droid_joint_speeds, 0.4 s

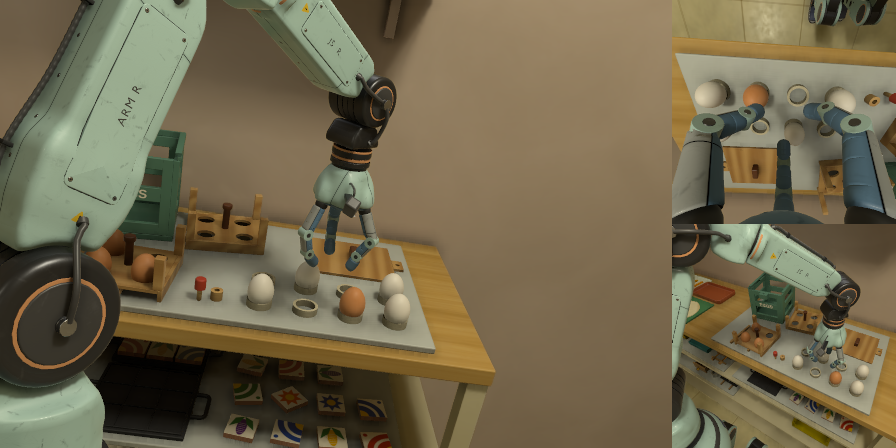R joints 44 14 102 9 57 -109, 327 -313 118, 0 0 -100, 48 88 0, 52, tips 0 -34 146, 29 17 147, -30 17 147. Torso joints 209. Base. Camera -518 -192 488, 93 -13 -35, -7 -98 18

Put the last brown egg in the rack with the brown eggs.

[0.15, 0.25, -0.18, 0.03, -0.04, -0.08, 0.64, 0.000, 0.000, 0.000, 0.000, 0.000, 0.000, 0.000, 0.000, 0.000, 0.000, 0.000, 0.000, 0.000]
